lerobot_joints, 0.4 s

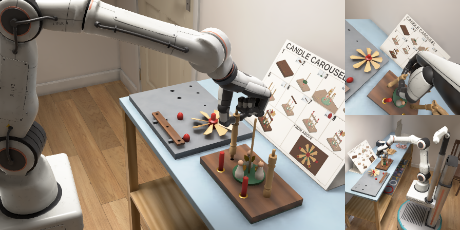R joints 20 5 102 16 51 -64, 636 -105 973, 1 0 -100, 97 26 1, 4, tips 24 48 154, 26 82 157, 9 64 89, -14 60 80, -31 59 72. Torso joints 378. Base. Camera 129 -967 1609, 29 80 -53, 94 -34 0
{"j1.pos": 19.5, "j2.pos": 5.4, "j3.pos": 101.8, "j4.pos": 15.9, "j5.pos": 51.4, "j6.pos": -64.4, "grip.pos": 3, "thumb_x.pos": 24.4, "thumb_y.pos": 47.5, "thumb_z.pos": 154.3, "index_x.pos": 25.5, "index_y.pos": 82.3, "index_z.pos": 156.6, "middle_x.pos": 8.9, "middle_y.pos": 63.8, "middle_z.pos": 89.3, "ring_x.pos": -14.5, "ring_y.pos": 60.1, "ring_z.pos": 79.6, "little_x.pos": -31.1, "little_y.pos": 59.1, "little_z.pos": 72.0, "t1.pos": 378.1, "forward.pos": 0.0, "left.pos": 0.0, "turn_left.pos": 0.0}

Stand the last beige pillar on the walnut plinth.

{"j1.pos": 19.5, "j2.pos": 5.5, "j3.pos": 102.3, "j4.pos": 16.3, "j5.pos": 50.8, "j6.pos": -64.5, "grip.pos": 0, "thumb_x.pos": 25.6, "thumb_y.pos": 56.8, "thumb_z.pos": 149.8, "index_x.pos": 27.7, "index_y.pos": 73.3, "index_z.pos": 151.7, "middle_x.pos": 8.9, "middle_y.pos": 63.9, "middle_z.pos": 89.3, "ring_x.pos": -14.8, "ring_y.pos": 60.5, "ring_z.pos": 79.5, "little_x.pos": -30.5, "little_y.pos": 59.1, "little_z.pos": 71.8, "t1.pos": 378.1, "forward.pos": -0.1, "left.pos": -0.1, "turn_left.pos": 0.0}
